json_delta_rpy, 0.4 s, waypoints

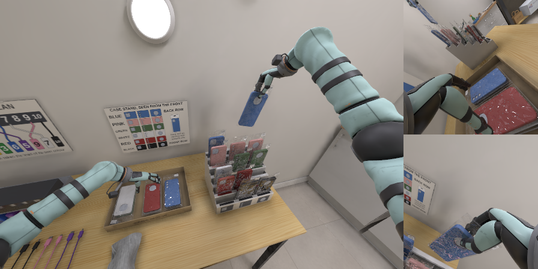R 661 -157 499, -1 26 -96, 97 22 5, 6, tips 12 27 104, 20 45 106, 5 46 105. L 464 305 108, 8 -10 -99, -55 83 -13, 81, tips 12 11 103, 18 -89 104, 3 -89 106. Base. Head 6 32. Camera 109 11 674, 82 9 -57, 11 -99 0

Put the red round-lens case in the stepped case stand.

{"right": {"position": {"x": 12.0, "y": -49.8, "z": -12.0}, "rotation": {"roll": -6.4, "pitch": -6.3, "yaw": 5.8}, "grip": 0.00, "thumb": {"thumb_x": 1.5, "thumb_y": 12.8, "thumb_z": -4.2}, "index": {"index_x": -1.7, "index_y": -7.0, "index_z": -2.7}, "middle": {"middle_x": -0.2, "middle_y": -4.3, "middle_z": -2.1}}, "left": {"position": {"x": 3.4, "y": 1.5, "z": -45.7}, "rotation": {"roll": 4.1, "pitch": 4.2, "yaw": -12.9}, "thumb": {"thumb_x": -0.1, "thumb_y": 0.3, "thumb_z": 0.3}, "index": {"index_x": 0.0, "index_y": -0.3, "index_z": 0.2}, "middle": {"middle_x": 0.0, "middle_y": -0.2, "middle_z": 0.0}}, "base": {"forward": 0.2, "left": 0.1, "turn_left": 0.0}, "head": {"pan": 0.0, "tilt": 0.1}}
